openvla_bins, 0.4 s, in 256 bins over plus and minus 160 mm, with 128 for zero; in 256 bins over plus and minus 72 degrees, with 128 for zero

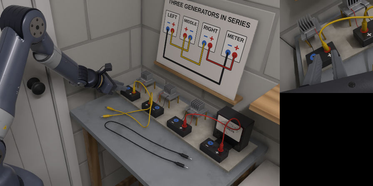R -76 -28 1231, 71 17 68, 49 57 -66, 21. Camera 760, 0 -83 -56

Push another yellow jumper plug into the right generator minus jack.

113 127 113 139 124 167 57
